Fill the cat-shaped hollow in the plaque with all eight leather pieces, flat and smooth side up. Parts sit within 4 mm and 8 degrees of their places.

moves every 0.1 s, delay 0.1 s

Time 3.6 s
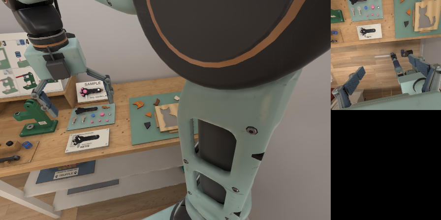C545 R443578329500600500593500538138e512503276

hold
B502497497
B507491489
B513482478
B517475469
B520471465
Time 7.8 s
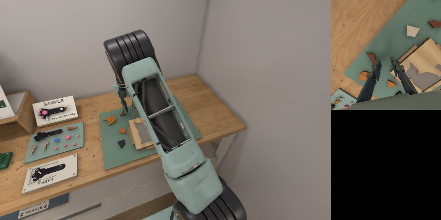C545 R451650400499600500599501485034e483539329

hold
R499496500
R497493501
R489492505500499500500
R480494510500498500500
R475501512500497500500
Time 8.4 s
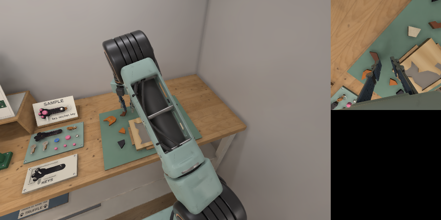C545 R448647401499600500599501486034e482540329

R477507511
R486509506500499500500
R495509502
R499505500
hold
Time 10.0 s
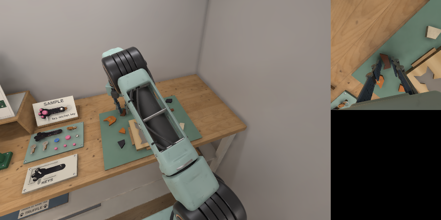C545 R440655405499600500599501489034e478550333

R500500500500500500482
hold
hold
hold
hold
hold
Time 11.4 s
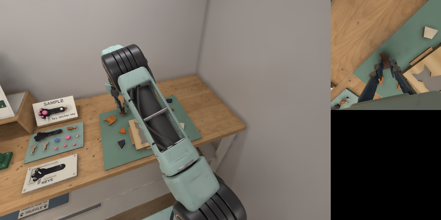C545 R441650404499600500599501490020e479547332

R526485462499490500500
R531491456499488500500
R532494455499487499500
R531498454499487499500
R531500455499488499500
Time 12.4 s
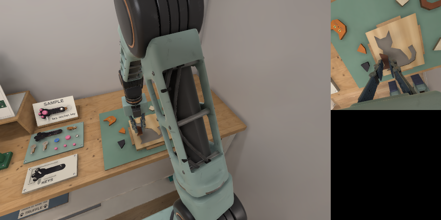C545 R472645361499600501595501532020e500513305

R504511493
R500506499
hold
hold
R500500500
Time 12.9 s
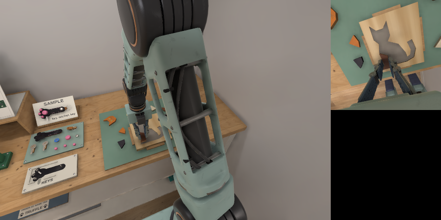C545 R474649358499600500594501534020e500514306

R500501500
R500503500
R500505500500499500500
R500504500
R500503500
R500502500
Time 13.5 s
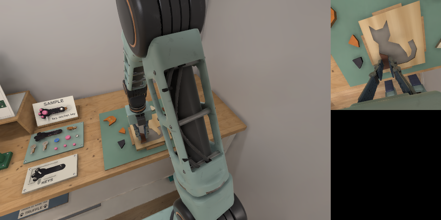C545 R474650358499600500594501535020e499514306

R500503500
R500503500
R499503500
R499502499
hold
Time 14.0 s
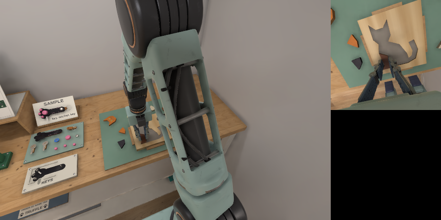C545 R473652358499600500594501535020e499515308

hold
hold
R500500500500500500510
R500500500500500500506
hold
hold
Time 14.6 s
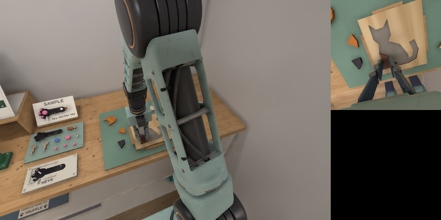C545 R473652358499600500594501535026e499515307

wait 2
R500495500
R498489501500502500500
R491484504501508500500
R481483508500516500524
R470488512500526500500
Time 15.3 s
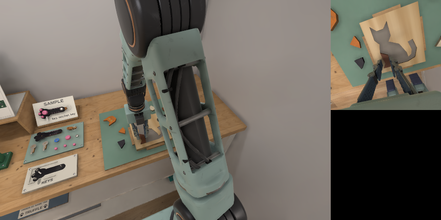C545 R472648358499600501595501530026e499514305

R462494515500534500500
R458499516500537500500
R459502516500536500500
R465508513500531500500
R473513510500523500500
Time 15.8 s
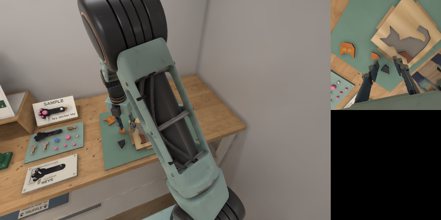C545 R452645366500600500596500472050e486520307

R485514506501513501500
R495511502501505501500
R500506500
hold
hold
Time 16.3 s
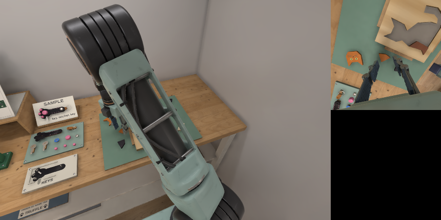C545 R445650368500600501587501451050e479525309

hold
R500503500
R500507500
R500509500
R500508500
R500507500
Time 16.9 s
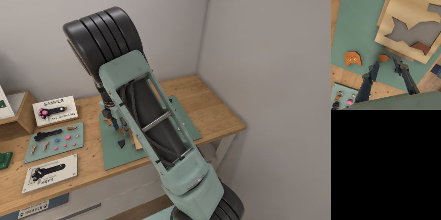C545 R445653368500600501587501451050e478527311

R500505500
hold
hold
R500500500500500500482
hold
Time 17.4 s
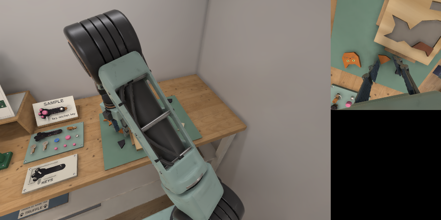C545 R445655368499600501587501451050e478527311

hold
hold
hold
hold
R500495500500500500496
R501489500500498500500
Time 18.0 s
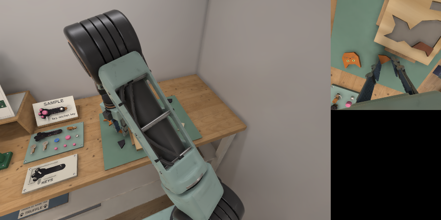C545 R445655368499600501587501451036e478527311

R505481500500491500500
R509477500499483500500
R516480500499471500500
R521487500499462500500
R523492500500457500500
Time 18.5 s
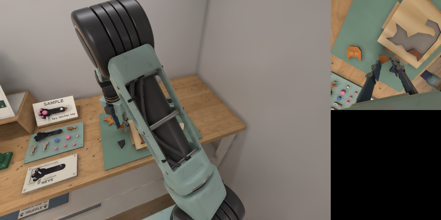C545 R449646368499600500597501475036e484522309

R523495501500456500500e518493502
R524497501500455499500
R523498500499456499500
R523499500499457500500
R523499501500456500500
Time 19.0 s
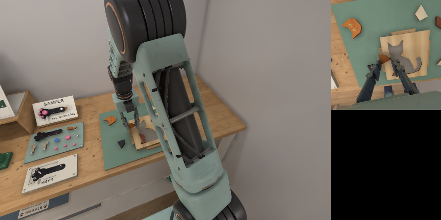C545 R461643369500600500584500554036e495518311

R524500501500456500500
R524500500500455500500
R524501500500455500500
R524501500500455500500
R523502500500456500500
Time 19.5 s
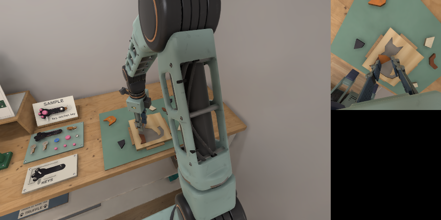C545 R476643369500600500509500600036e509515312

R522504500500457500500
R519506501500463500500
R516509500500470500500
R509511500500482500500
R504511500500492500500
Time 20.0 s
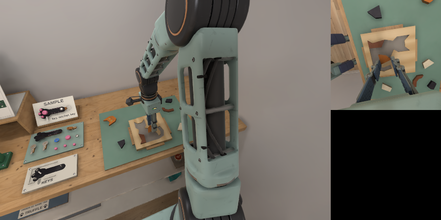C545 R486646369500600500445500584036e516516315

hold
R500502499
R500500499500500500500
R500500500
hold
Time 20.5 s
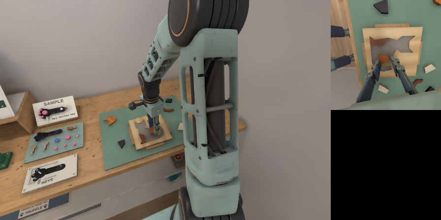C545 R486649369500600500442500582036e516516316

R500503500
R501505500
R501505500500499501500
R500504500
R500503499500500500500
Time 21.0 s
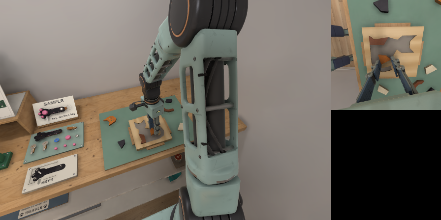C545 R487650369499600500442499581036e516517317

R500503500
R500503500
R500503501
hold
hold
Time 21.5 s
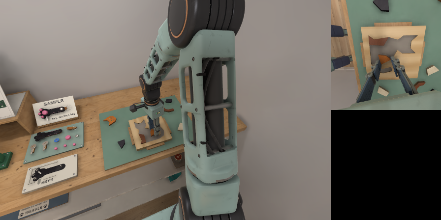C545 R487652369500600500442500581036e516518318

hold
R500501500500500500510
R500501500500500500506
hold
hold
hold
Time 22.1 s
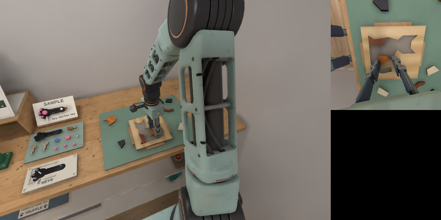C545 R487652369500600500442500581042e516518318

hold
R499494500
R497489501
R487485505500498500500
R474485509500497500525
R460489513500496500500
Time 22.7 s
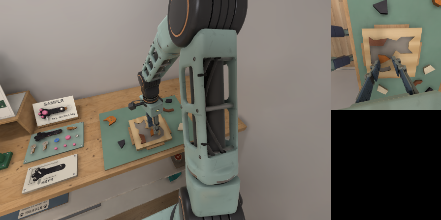C545 R483647371500600500440499580042e514517317

R451494516500495500500
R445497519500494500500
R444498519500493500500
R444500519500493500500
R444501519501494500500
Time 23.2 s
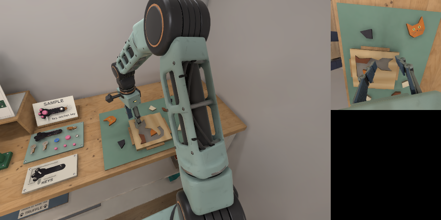C545 R458644379500600500433500574067e505524324

R446503519501494500500
R448504517501494501500
R456508515501495501500
R466511512501496501500
R480513507
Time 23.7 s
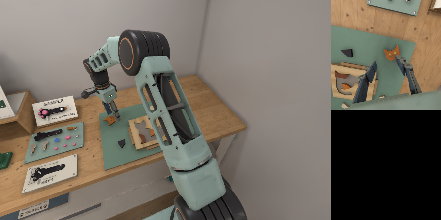C545 R430646388501600500425501566067e488541333

R493512503
R499506501
hold
R500500500500500500500
hold
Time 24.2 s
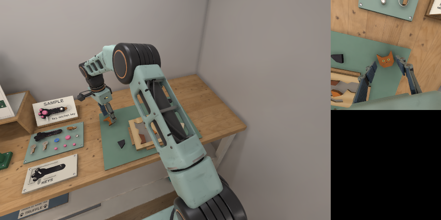C545 R425651390500600500424500565067e484547335

hold
R501503501500499500500
R501505501
R500507501
R500508500
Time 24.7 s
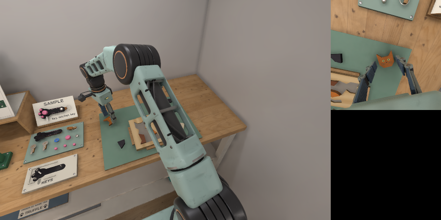C545 R425652390500600500423500564067e484547335

R500507500
R500504500
R500502500
hold
R500500500500500500483
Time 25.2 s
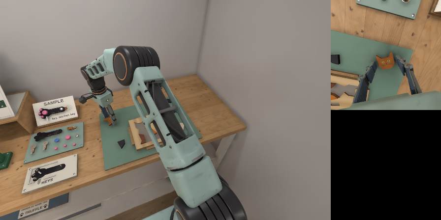C545 R425655390500600500423500564067e484549336

hold
hold
hold
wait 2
R500500500500500500495
hold
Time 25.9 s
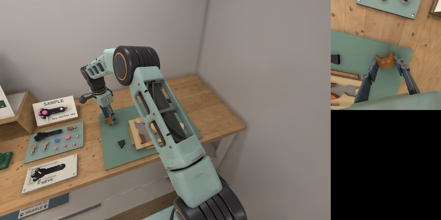C545 R425655390500600500423500564054e484549336

hold
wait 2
R500495500
R501489500500501500500
R505482499500507500500
R510477498500514500500
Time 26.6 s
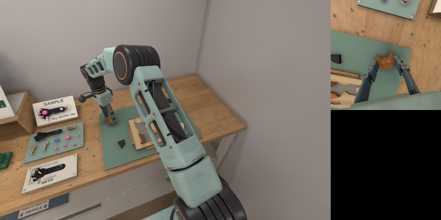C545 R425653390500600500424500565054e484547336

R518480496500524500500
R525486494499533499500
R528492492499538499500
R527495493500539500500
R528497493500539500500
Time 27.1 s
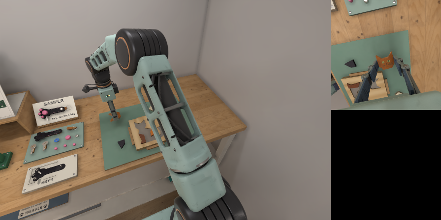C545 R435644387500600500463500593054e489536330

R529498493499539500500
R528499493499539499500
R528499493500539499500
R528500492500539499500
R528501493500539500500
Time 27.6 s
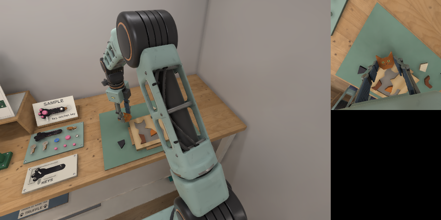C545 R452643383500600500541500591054e494526321

R528502493500539500500
R527503493500537500500
R523506494500532500500
R518509496499525499500
R511511498499515499500
